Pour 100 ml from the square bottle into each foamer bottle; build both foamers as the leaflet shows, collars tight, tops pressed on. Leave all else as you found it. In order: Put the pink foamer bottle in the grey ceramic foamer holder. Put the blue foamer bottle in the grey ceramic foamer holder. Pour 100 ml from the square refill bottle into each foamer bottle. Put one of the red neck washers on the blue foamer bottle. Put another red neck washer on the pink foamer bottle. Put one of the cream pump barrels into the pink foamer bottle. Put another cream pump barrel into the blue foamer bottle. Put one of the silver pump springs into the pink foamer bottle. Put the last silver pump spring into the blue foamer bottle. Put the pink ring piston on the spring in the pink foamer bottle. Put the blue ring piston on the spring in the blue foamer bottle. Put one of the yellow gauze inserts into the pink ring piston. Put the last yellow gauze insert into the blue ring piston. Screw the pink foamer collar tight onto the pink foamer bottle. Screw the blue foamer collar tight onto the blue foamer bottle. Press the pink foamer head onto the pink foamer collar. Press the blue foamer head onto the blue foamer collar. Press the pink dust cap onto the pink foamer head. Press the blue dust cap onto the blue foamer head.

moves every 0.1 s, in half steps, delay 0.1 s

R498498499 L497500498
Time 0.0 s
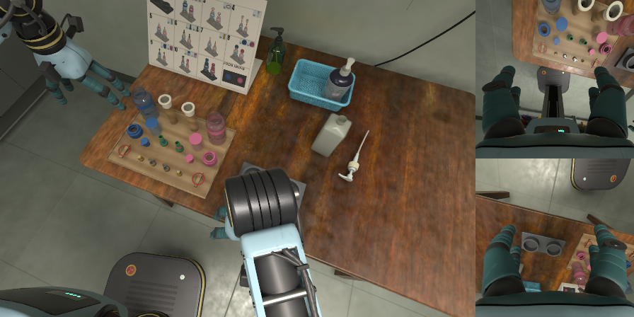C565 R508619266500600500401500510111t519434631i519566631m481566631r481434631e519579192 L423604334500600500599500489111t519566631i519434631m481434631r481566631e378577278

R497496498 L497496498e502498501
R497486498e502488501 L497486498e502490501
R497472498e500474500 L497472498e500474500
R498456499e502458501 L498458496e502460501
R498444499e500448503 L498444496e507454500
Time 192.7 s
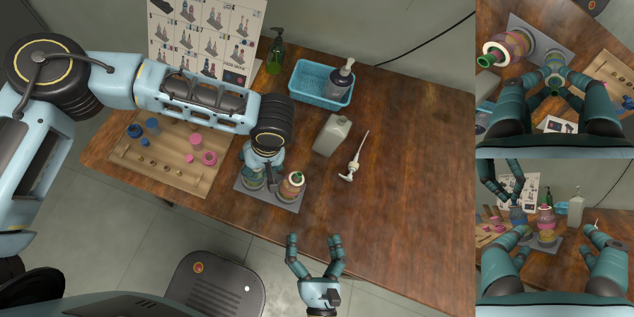C565 R547645263502507600600500498081t518451631i519549631m481549631r481451631e528609141 L515634305500600503401500484009t519513631i519487631m481487631r481513630e440565307

L498502501m500511496r500490497
hold
L499498498500500500500
hold
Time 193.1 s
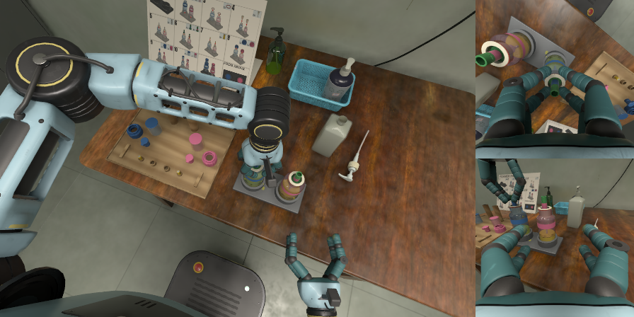C565 R547645263502507600600500498081t518451631i519549631m481549631r481451631e528609141 L515635306501600500401501484009t519513631i519487631m481487631r481514631e440565307

hold
Lt500507500i500493500m500503497r500496497
Lm500502497r500498497
Lt500505500m500501497
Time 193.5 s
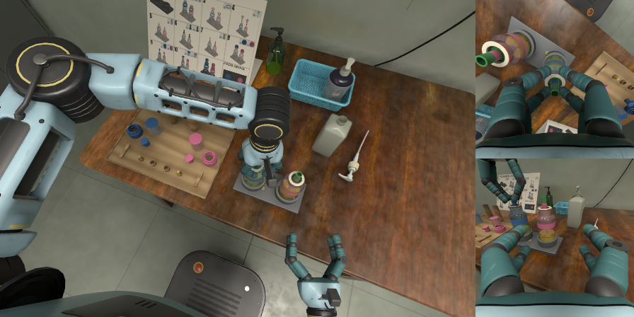C565 R547645263502507600600500498081t518451631i519549631m481549631r481451631e528609141 L515635305500600500401500484015t519516631i519485631m481487631r481514631e440565307

Lm500500498r500499499
Lm500499499r500500499
L498500501m500499500r500501500
L498490501m500498500r500502500e499486498
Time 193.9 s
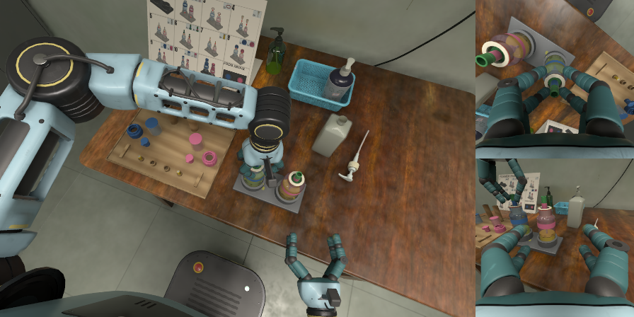C565 R547645263502507600600500498081t518451631i519549631m481549631r481451631e528609141 L515635305500600500401500484022t519519631i519481631m481485629r481515629e440565307

L498468499m500497501r500503501
L485454498500504500500m500496502r500504502
L459456502500510500500
L426478506500518500500
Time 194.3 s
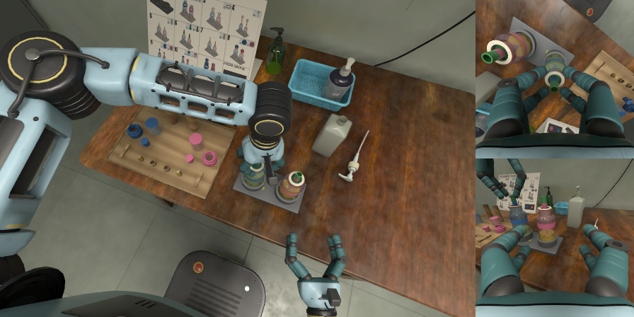C565 R547645263502507600600500498081t518451631i519549631m481549631r481451631e528609141 L514630306501600500401501485022t519519631i519481631m481482630r481518630e437561307

L402512509500524500500
L390540510499526502500r500501500
L386556510499528502500e398518502
L386558510499528502500
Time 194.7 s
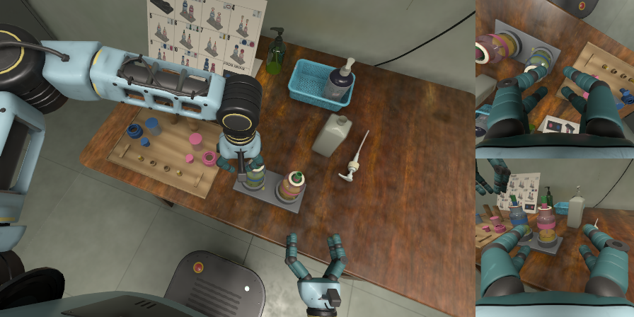C565 R547645263502507600600500498081t518451631i519549631m481549631r481451631e528609141 L498632307501600500400501499022t519519631i519481631m481481631r481519631e421563309

L385558508501528502500
L385558508501528502500
L387560507501528502500
L387558507499526502500
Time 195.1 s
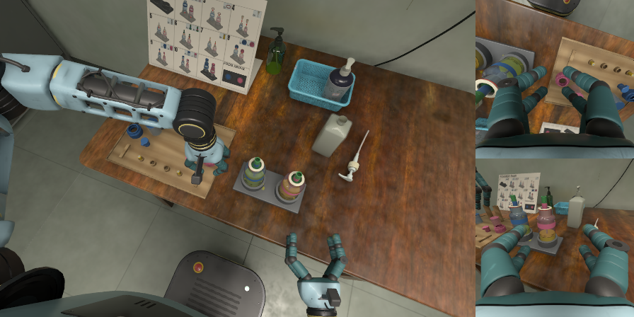C565 R547645263502507600600500498081t518451631i519549631m481549631r481451631e528609141 L479642309501600500401501516022t519519631i519481631m481481631r481520631e403567306

L388558509499526502500e409520463
L396558509499524502500
L414562505501522502500
L438562502501516502500
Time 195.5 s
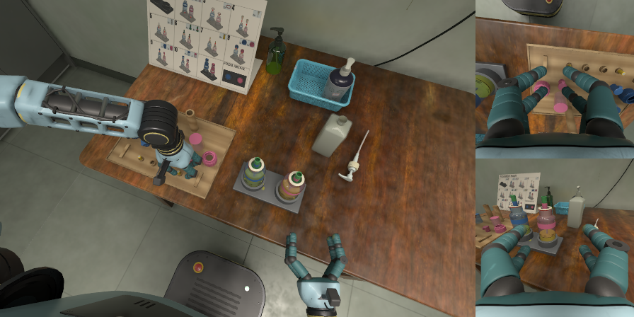C565 R547645263502507600600500498081t518451631i519549631m481549631r481451631e528609141 L460652311500600500405500530022t519519631i519481631m481481631r481520631e388571299

L465558500
L484546501
L496526499
hold
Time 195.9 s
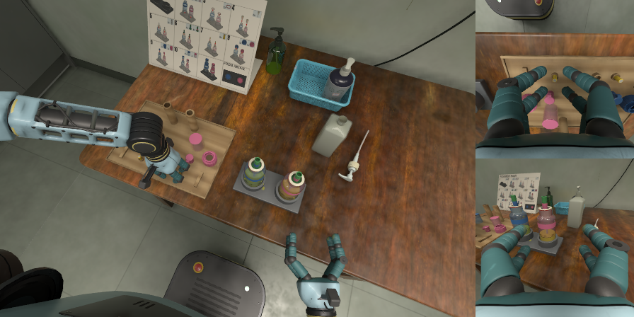C565 R547645263502507600600500498081t518451631i519549631m481549631r481451631e528609141 L454662311499600500407500536022t519519631i519481631m481481631r481520631e387575298

hold
hold
hold
hold
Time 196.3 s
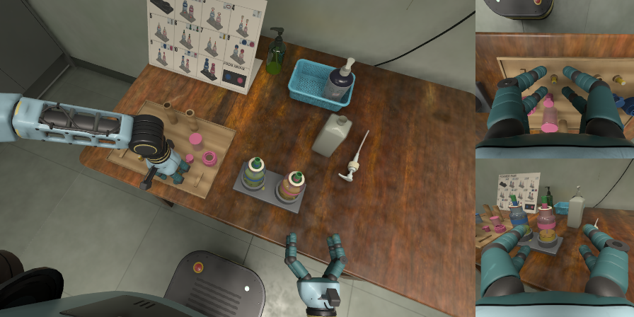C565 R547645263502507600600500498081t518451631i519549631m481549631r481451631e528609141 L454663311499600500406499535022t519519631i519481631m481481631r481520631e387575298

hold
hold
hold
L502500499
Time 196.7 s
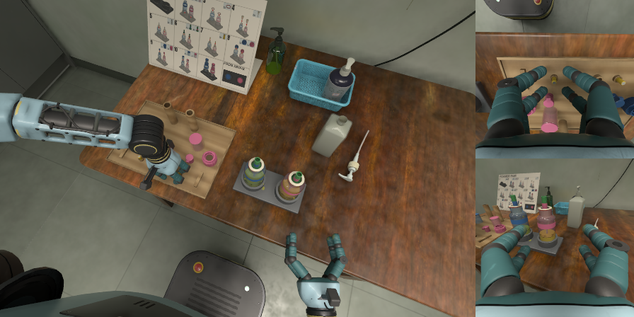C565 R547645263502507600600500498081t518451631i519549631m481549631r481451631e528609141 L454663311499600500406499535022t519519631i519481631m481481631r481520631e387575298

hold
hold
hold
L501514498t500499500i500501500m500501500r500499500
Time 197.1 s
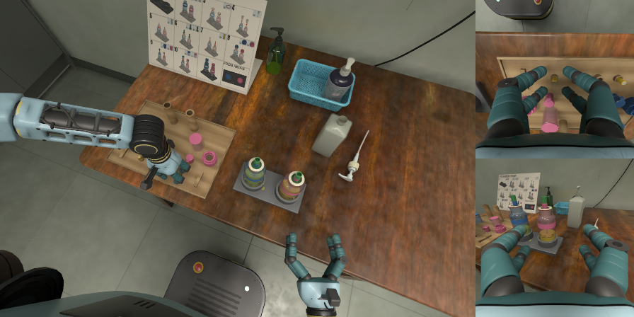C565 R547645263502507600600500498081t518451631i519549631m481549631r481451631e528609141 L454663311499600500406499535022t519519631i519481631m481481631r481520631e387575298

L502530499
L502540499t500496499i500506499m500505499r500494499
L502540499501500498500t500499500i500501500m500501500r500499500
L499528498t500496499i500505499m500505499r500495499
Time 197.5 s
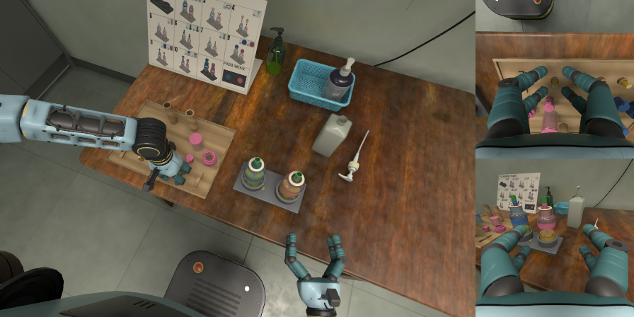C565 R547645263502507600600500498081t518451631i519549631m481549631r481451631e528609141 L454668311499600500406499535017t519517631i519483631m481483631r481517631e389577299

L499514498t500500501i500499500m500500501r500501500
hold
Lt500496501i500504501m500504501r500497501
Lt500494500i500504501m500505500
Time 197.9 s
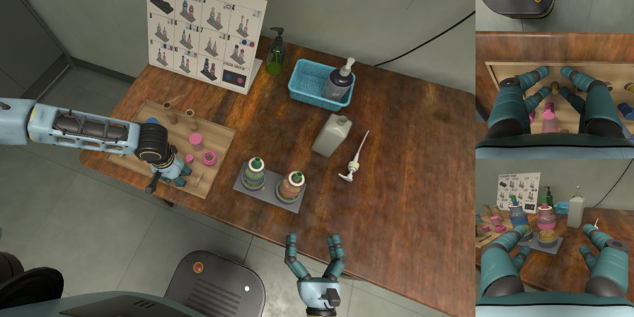C565 R547645263502507600600500498081t518451631i519549631m481549631r481451631e528609141 L454670311500600500406500535016t519516632i519484631m481484631r481517631e389578299

Li500504500r500496500
Lt500497499i500502499m500503499
L500494500t500499500i500502500m500502500r500497500
L500474500m500501500
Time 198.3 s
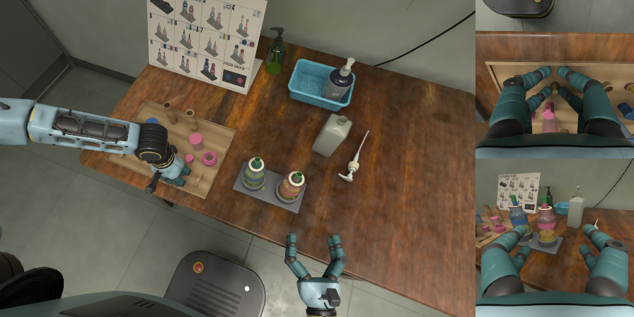C565 R547645263502507600600500498081t518451631i519549631m481549631r481451631e528609141 L454670311500600500406500535006t519510631i519488631m481488631r481513631e389578299

L504448499e491474497
L522422496500498500500i500501500
L544408493500494500500m500502500
L575410492498488501500r500497499
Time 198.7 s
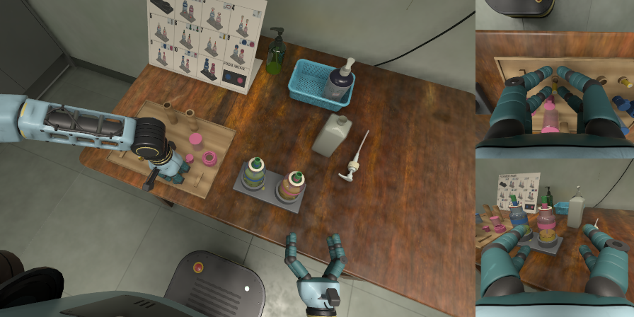C565 R546645263502507600600500498081t518451631i519549631m481549631r481451631e528609141 L456661311501600501406500535005t519510632i519489631m481488631r481512632e388573299

L598418491498482501500m500502499
L612426489498480501500m500502499
L615430488500480500500e603466536
L616430490500480500500m500503499r500497499e605464529
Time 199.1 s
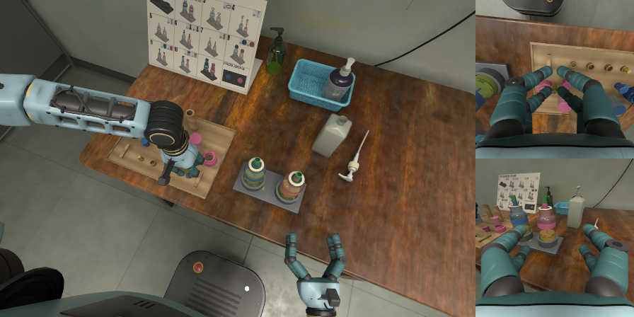C565 R547645263502507600600500498081t518451631i519549631m481549631r481451631e528609141 L472647310500600500403500525005t519510632i519489631m481488632r481512632e402568305

L616428490500480500500e603466521
L615428488499480498500
L615428488501480498500
L615430488501480498500r500496499
